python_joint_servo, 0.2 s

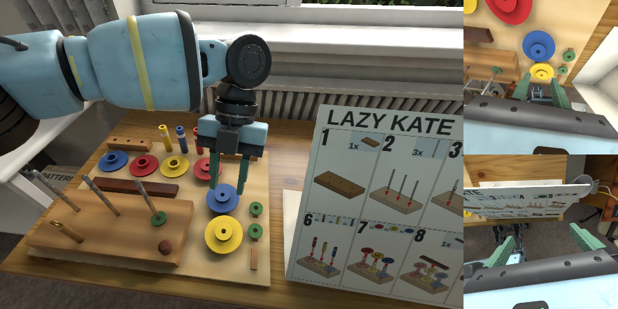R joints 49 116 28 110 -48 115 -147, 320 -418 343, 0 0 -100, 0 -100 0, 110. L joints 139 5 -100 78 125 -99 55, 457 -6 102, -41 13 -90, -30 -96 0, 40. Torso joints 247. Base. Head -3 46. Camera 242 -4 408, 69 -3 -72, -5 -100 0
right.servo_j([0.863, 2.016, 0.483, 1.919, -0.845, 2.011, -2.562])
right.gripper.move(0.110)
left.servo_j([2.430, 0.081, -1.737, 1.361, 2.181, -1.735, 0.963])
left.gripper.move(0.040)
torso.move(0.247)
base.move(0.000, 0.000, 0.000)
head.move(-0.049, 0.807)

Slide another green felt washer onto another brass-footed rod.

right.servo_j([0.863, 2.016, 0.483, 1.919, -0.844, 2.010, -2.562])
left.servo_j([2.389, -0.044, -1.750, 1.257, 2.151, -1.713, 0.941])
